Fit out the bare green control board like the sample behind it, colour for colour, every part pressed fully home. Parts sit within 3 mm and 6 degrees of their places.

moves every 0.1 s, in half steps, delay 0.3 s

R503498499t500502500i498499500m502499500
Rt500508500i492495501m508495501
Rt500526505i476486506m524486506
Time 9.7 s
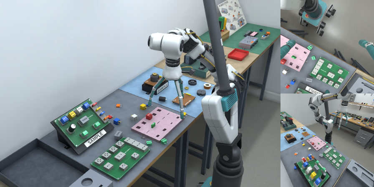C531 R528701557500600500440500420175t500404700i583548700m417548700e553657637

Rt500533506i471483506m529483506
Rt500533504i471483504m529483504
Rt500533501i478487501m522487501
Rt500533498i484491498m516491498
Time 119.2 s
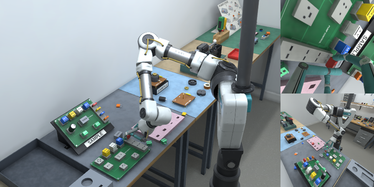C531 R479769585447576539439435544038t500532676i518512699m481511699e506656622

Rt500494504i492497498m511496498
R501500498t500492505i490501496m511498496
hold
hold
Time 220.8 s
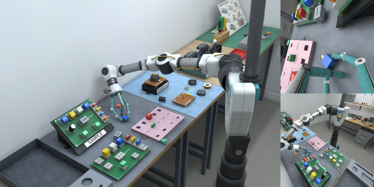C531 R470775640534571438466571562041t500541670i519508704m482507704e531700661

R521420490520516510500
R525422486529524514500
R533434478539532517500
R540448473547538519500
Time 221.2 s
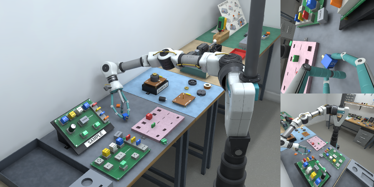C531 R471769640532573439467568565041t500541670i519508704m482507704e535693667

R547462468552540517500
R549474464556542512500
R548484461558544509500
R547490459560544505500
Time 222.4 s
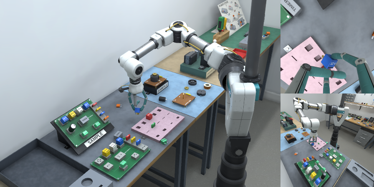C531 R490756630505598521523478595041t500541670i519508704m482507704e545660676

R529504474544536475500e426516396
R523502480535530479500
R515502487521518488500
hold
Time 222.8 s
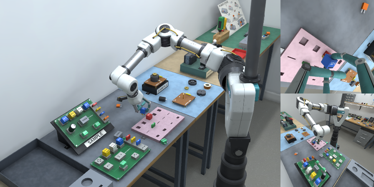C531 R497756627527583549541444572041t500541670i519508704m482507704e527658656

hold
hold
hold
hold
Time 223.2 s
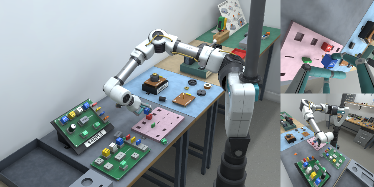C531 R501756625541571557543430557041t500541670i519508704m482507704e519660645

R501496498
R498498499
hold
hold
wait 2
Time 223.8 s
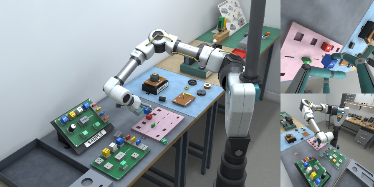C531 R501755625541571557543430557041t500541670i519508704m482507704e519660645

B502502500
B506509500
B511518500
R499496493 B515528499
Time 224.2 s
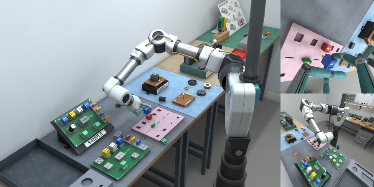C531 R500756625541571557543430557041t500541670i519508704m482507704e519660645

B520536499
B525543500
B529548500
R499498497501500498500 B531552499
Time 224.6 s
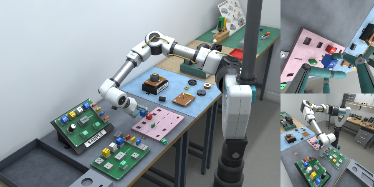C531 R495756618541572556543430557041t500541670i519508704m482507704e514660638

B533556499
B535559499
B535560500
B535560500
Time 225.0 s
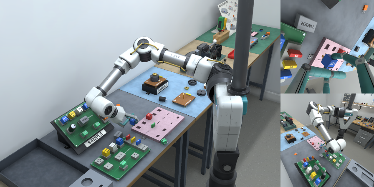C531 R480755598542571557543430557041t500541670i519508704m482507704e500660619

B534558500
B533555499
B530551499
B527546499
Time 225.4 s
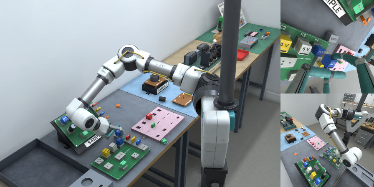C531 R460755571542571557543430556041t500541670i519508704m482507704e479661591

B523540500
B519532500
B514524500
B509515500
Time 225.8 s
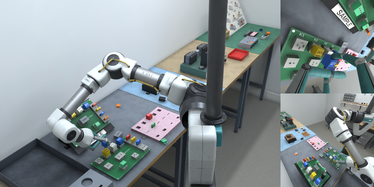C531 R448755555542571557543429556041t500541670i519508704m482507704e468661577

B504507500
hold
hold
hold
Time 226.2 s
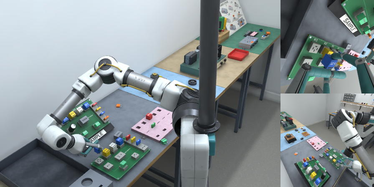C531 R441755546542571557543429556041t500541670i519508704m482507704e461661567

hold
hold
hold
R502514492
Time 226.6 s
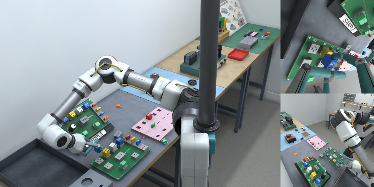C531 R441756548542571556543430557041t500541670i519508704m482507704e461661567

R502530487
R502540487
R503536490
R503522495
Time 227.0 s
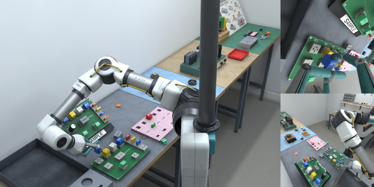C531 R441757547542571556543430556041t500541670i519508704m482507704e460661566

hold
hold
hold
R502504501497498501500
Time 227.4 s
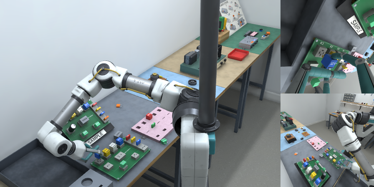C531 R441763545542571556543429556041t500541670i519508704m482507704e459665564

R502512501
R504520502497498501500
R503522499497498501500
R503520499
R501514498
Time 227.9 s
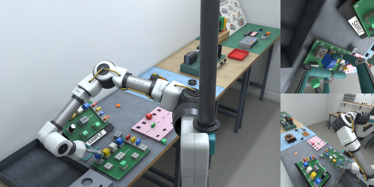C531 R441764546542572556543430558041t500541670i519508704m482507704e459666565

R501510498
hold
hold
hold
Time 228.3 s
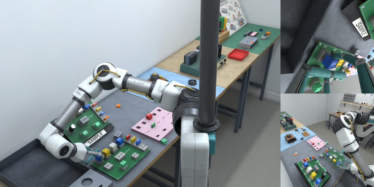C531 R441768546541572556543431559042t500541670i519509704m483509704e459668565

Rt500487511
Rt500484513
Rt500483513
Rt500490507
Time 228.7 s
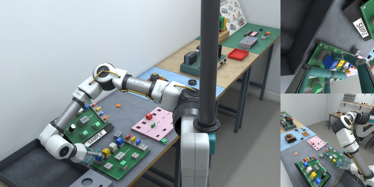C531 R441768546541572556543431558042t500541670i518511704m482510704e458668565

hold
Rt500495503
Rt500492504
hold
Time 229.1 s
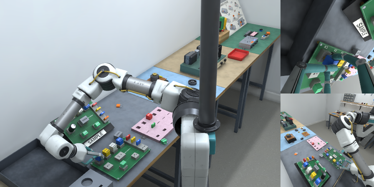C531 R441768546541572556543431558030t500522685i518510704m482510704e458668565

hold
Rt500499502
Rt500498502
Rt500497503
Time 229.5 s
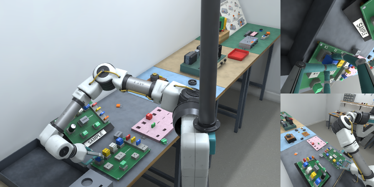C531 R441768546541572556543431559028t500520686i519510704m482509704e458668565

Rt500495504
Rt500494504
R503504499t500492504
R502506501
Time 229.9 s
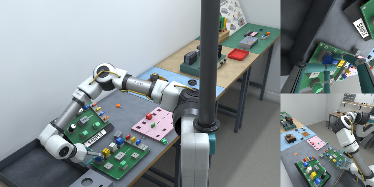C531 R441768546541572556543431559028t500521686i519510704m482509704e458668565

R502510501
R502516501
R502520501
R504524502t500498501
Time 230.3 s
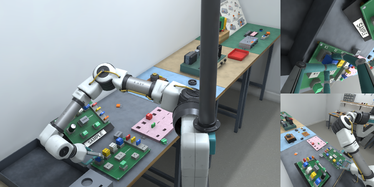C531 R441768546541572556543431559028t500520687i518509704m482509704e458668565

R504528502t500496503
R504530504500500500500t500491506i487495497m513495497
R504534504t500484509m513495497
R505538507t500482511
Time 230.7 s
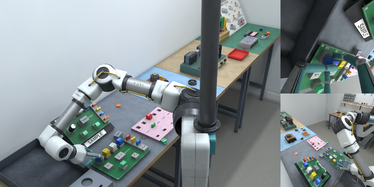C531 R441770545541572556543431558030t500523684i518510704m482510704e458669564

Rt500482511
R505534507
R507522508
R507510508
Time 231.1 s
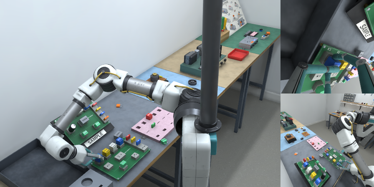C531 R440771545540574554544433560034t500527683i518511704m482512704e458670565

R507498508
R507488508
R506488505t500488506
Rt500486506i488500497m513500497
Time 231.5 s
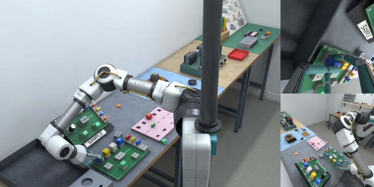C531 R440771545540574554544433560033t500527683i518510704m482511704e459670565

Rt500487505i488503497m513503497
Rt500486506i488504498
Rt500486507
Rt500487508
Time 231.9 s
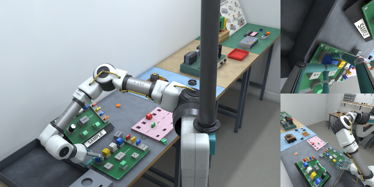C531 R441769546541573555543431559026t500521686i518505704m482506704e459669565

R504508497
R504518497
R504526497
R504532500t500499501
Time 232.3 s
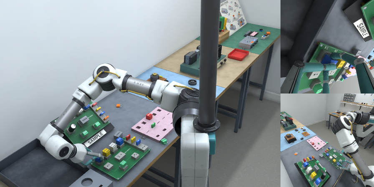C531 R441769546541572555543431559025t500518686i518506704m482506704e458669565

R504538502t500497503
R505542503t500492505
R506546505t500484508
R507548508t500484508
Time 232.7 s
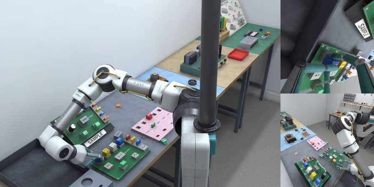C531 R441770545540573555543432559030t500523685i518510704m482510704e458670565

Rt500484509
R509544509
R511528510
R511512510e484510470
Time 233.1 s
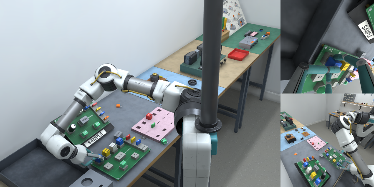C531 R440772544538577552546436561038t500530682i518515705m482515704e459670567

R511496510e487500473
R509484509
R508486506t500487506
R507490504t500486506i488501497m513501497
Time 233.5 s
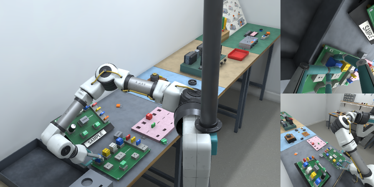C531 R440772544538577552546436562037t500529682i519514705m482514704e459670567

Rt500486506i489503498m513503498
Rt500486507
hold
Rt500509495i508504500m492504500
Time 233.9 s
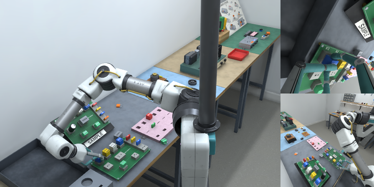C531 R441770546540573555543432559027t500520686i518508704m482508704e459668565

R503500499t500517488i512506500m489506500
Ri512506499m489505499
Ri504503498m495503498
Ri497500497m501501497
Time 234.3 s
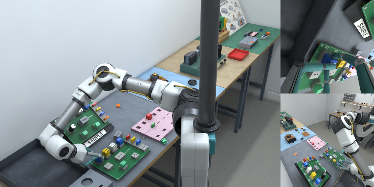C531 R441769546541572555543431559033t500522684i522511704m479511704e458668565

Ri496500497m503500497
Ri497500498m503500498
hold
Ri500500499
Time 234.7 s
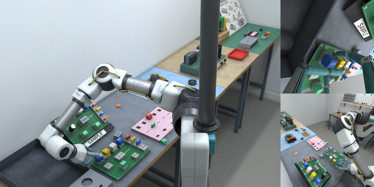C531 R441769546541572556542431558051t500534675i527514702m473514702e458668564

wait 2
R501468498500502500500m500500499
R503434499499506502500
R502398501495516506500
R504382504490528511500
R504382511486546515500
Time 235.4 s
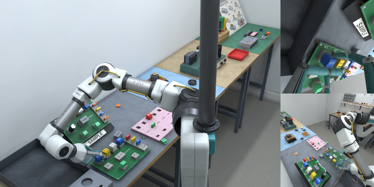C531 R441767546541572555543431558048t500534675i525514699m475514700e458668565

R506396519485558517500
R508418524485568517500
R513434529488570519500e572482580
R515450532491574518500e574490577
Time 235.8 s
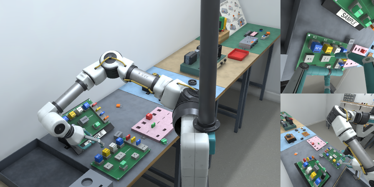C531 R442747546545579542559438552048t500534675i525514699m475514699e465658574

R519460534494574517500e577494574
R522470538497574514500
R524476541499574511500
R527480545500576509500
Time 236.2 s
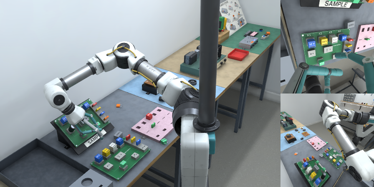C531 R444736551548587512585451520048t500534675i525514699m475514699e482653592

R531484546501576507500
R533486550503576508500
R535488551504576506500
R536492554504576504500e607526551
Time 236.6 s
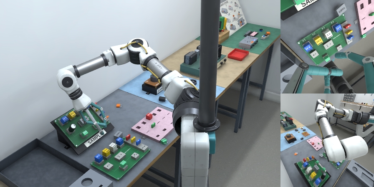C531 R448733556543590493589456485048t500534675i525514699m475514699e493654601

R539494557503574504500
R539496560503574504500
R542496563503574504500
R545496567504574502500
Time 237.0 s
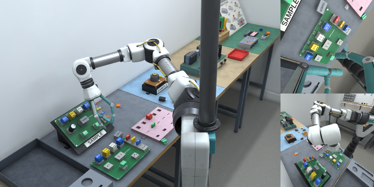C531 R454732566530592475570461441048t500534675i525514699m475514699e517660613

R548496569504574502500
R549496571504574500500
R551496572504572500500
R552496575503572499500
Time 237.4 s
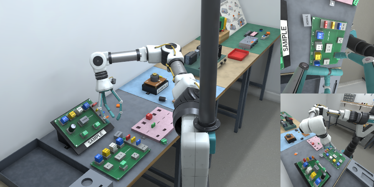C531 R459731576516593466542463417048t500534675i525514699m475514699e532667618

R553498578503572499500
R557498579503570499500
R557500582505570498500
R558500585505568498500
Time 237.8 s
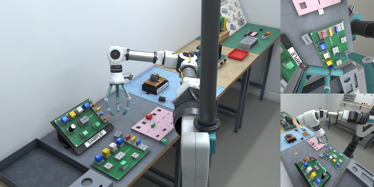C531 R467731590500593464501464407048t500534675i525514699m475514699e552680619

R560500586506568496500
R559500588506566496500e571524475
R561502588506566496500e571506475
R559504592504564496500
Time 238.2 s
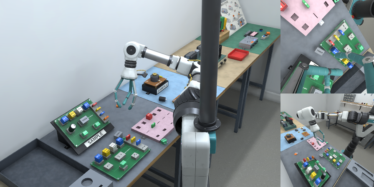C531 R476732605486594469461466414048t500534675i525514699m475514699e568692615

R561506593504564496500
R560506595505562494500e547488481
R561510597506560492500
R563510598507558490500
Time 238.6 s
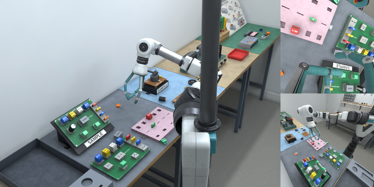C531 R486733622477595480430469436048t500534675i525514699m475514699e581695610

R562514600505558489500e517492493
R561518602504556488500e509498496
R561522602504552487500e499492502
R560528604503550486500e493488505
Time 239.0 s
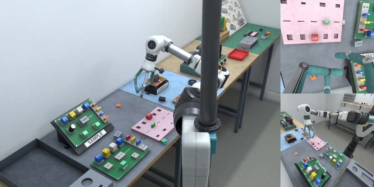C531 R497735641477597491410475466048t500534675i525514699m475514699e589693607

R560532604504548484500e480484513
R559538605502544483500e469484518
R558544603500542482500e461482521
R556558599500538482500e453482523
